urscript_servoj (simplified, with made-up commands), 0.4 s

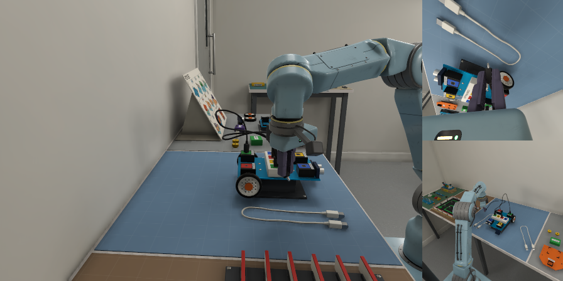R joints -12 20 15 81 -41 100 48, 515 177 116, -1 -9 -100, 77 63 -7, 11. Torso joints 246. Base. Camera 610 837 376, 9 -95 -29, -100 -9 -1
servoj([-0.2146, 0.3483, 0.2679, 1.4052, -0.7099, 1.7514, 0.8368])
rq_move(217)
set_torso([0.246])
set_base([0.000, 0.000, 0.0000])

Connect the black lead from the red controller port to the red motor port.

servoj([-0.2824, 0.3502, 0.1878, 1.3608, -0.9597, 1.7318, 0.9378])
rq_move(255)
